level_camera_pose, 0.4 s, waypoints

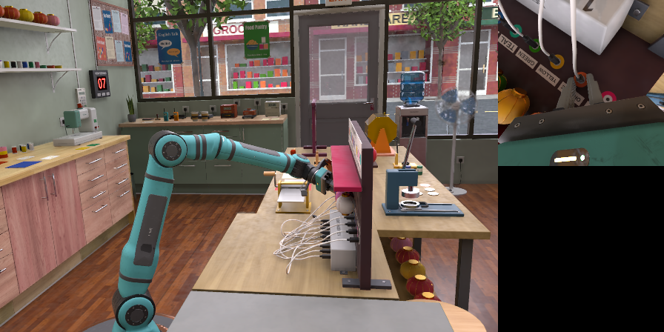R 348 476 1589, 73 39 -56, 11 74 66, 22. Camera 611, -1 22 98, 100 4 0
R587619647573539444511574566022

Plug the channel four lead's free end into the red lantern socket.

R585618648574539446510574567022
